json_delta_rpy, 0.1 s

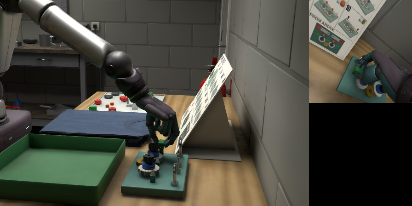R 647 -132 70, 1 2 -100, 100 -5 1, 12, tips 14 34 124, 24 61 125, 6 61 125, -10 42 56, -22 42 51. Base. Camera 735 -1097 412, -11 97 -24, 99 12 2

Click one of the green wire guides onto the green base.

{"arm": {"position": {"x": 0.0, "y": 0.0, "z": -3.0}, "grip": 0.00, "thumb": {"thumb_x": 1.0, "thumb_y": 10.0, "thumb_z": -5.0}, "index": {"index_x": -1.0, "index_y": -5.0, "index_z": -2.0}, "middle": {"middle_x": 0.0, "middle_y": -5.0, "middle_z": -2.0}, "ring": {"ring_x": 0.0, "ring_y": -1.0, "ring_z": 1.0}, "little": {"little_x": 0.7, "little_y": -1.0, "little_z": 1.1}}}
